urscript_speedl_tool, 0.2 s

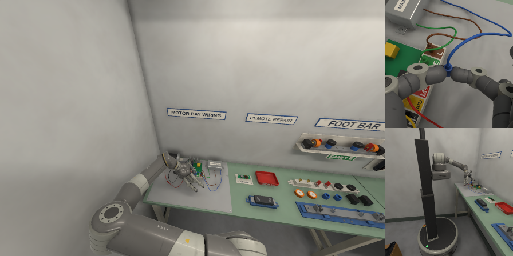R 23 805 530, 67 73 14, 17 3 -98, 5, tips 0 -16 158, 30 94 176, 0 12 159, -30 94 177. Base. Camera 1741, 0 60 80, 100 0 0

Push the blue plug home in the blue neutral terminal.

speedl(in_tool([-0.024, -0.115, 0.030, 0.04, 0.72, -0.19]), a=5)
rq_move(255)
set_thumb([0.000, 0.000, 0.000])
set_index([0.000, 0.000, 0.000])
set_middle([0.000, 0.000, 0.000])
set_ring([0.000, 0.000, 0.000])
set_base([0.000, 0.000, 0.00])
